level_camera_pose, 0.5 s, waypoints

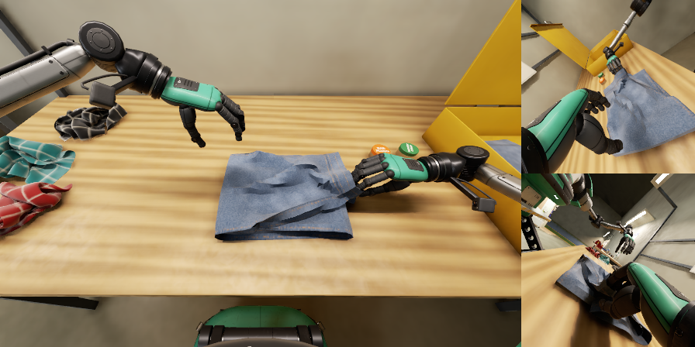R 249 390 268, -64 77 -1, -77 -64 1, 17, tips 15 31 125, 21 63 126, 4 64 126, -12 63 122, -28 65 109. L -90 269 325, 21 98 2, -97 21 -9, 69, tips 15 -5 125, 21 -89 125, 4 -89 126, -13 -90 122, -27 -91 109. Base. Head 0 42. Camera 1272, 0 77 64, 100 0 0
R562598317436577499423436501017t500500500i500500500m500500500r500500500l500500500 L477567331521598502403521491069t500500500i500500500m500500500r500500500l500500500 B500500500 E500500

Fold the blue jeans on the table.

R564597317436577499423436501030t500492500i500508500m500509499r500513500l500508500 L477567331521598502403521491070l500501501
